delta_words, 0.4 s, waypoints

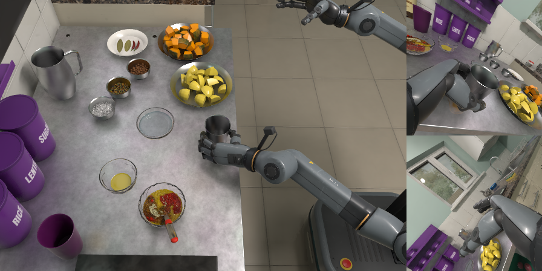R 266 632 913, -90 -6 -44, -43 -9 90, 96, tips 17 -13 122, 29 106 124, 6 107 125, -18 107 121. L 46 856 621, -24 43 87, 96 0 26, 60, tips 17 -8 124, 27 -85 125, 6 -85 125, -16 -82 121. Camera 910, 1 81 59, 100 -1 0

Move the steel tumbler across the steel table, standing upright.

R right 0 L left 2 up 11 away 2 close 17t500495500i500503500m500503500r500502500
